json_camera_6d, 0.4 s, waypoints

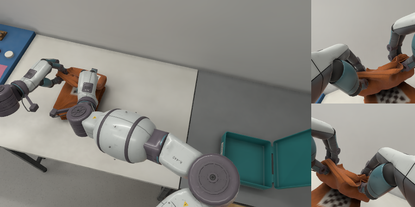R -276 -86 957, -20 -10 98, 20 -98 -6, 4, tips 23 49 151, 30 73 155, 6 73 155. L -389 -115 965, 31 0 95, -24 97 7, 3, tips 23 -49 151, 30 -72 154, 6 -73 154. Base. Camera 986, 7 -47 -88
{"right": {"position": [-0.276, -0.086, 0.957], "rotation": [-0.960, -0.183, -0.212, 0.201, -0.978, -0.063], "gripper": 0.004, "thumb": [0.023, 0.049, 0.151], "index": [0.030, 0.073, 0.155], "middle": [0.006, 0.073, 0.155]}, "left": {"position": [-0.389, -0.115, 0.965], "rotation": [0.919, 0.254, -0.303, -0.242, 0.967, 0.075], "gripper": 0.003, "thumb": [0.023, -0.049, 0.151], "index": [0.030, -0.072, 0.154], "middle": [0.006, -0.073, 0.154]}, "base": [0.000, 0.000, 0.000]}

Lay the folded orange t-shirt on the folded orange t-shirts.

{"right": {"position": [-0.283, -0.061, 0.968], "rotation": [-0.960, -0.185, -0.208, 0.206, -0.975, -0.083], "gripper": 0.000, "thumb": [0.024, 0.068, 0.144], "index": [0.029, 0.057, 0.148], "middle": [0.006, 0.064, 0.150]}, "left": {"position": [-0.395, -0.091, 0.974], "rotation": [0.918, 0.258, -0.302, -0.240, 0.966, 0.094], "gripper": 0.000, "thumb": [0.025, -0.068, 0.144], "index": [0.029, -0.058, 0.148], "middle": [0.006, -0.067, 0.151]}, "base": [0.000, 0.000, 0.000]}
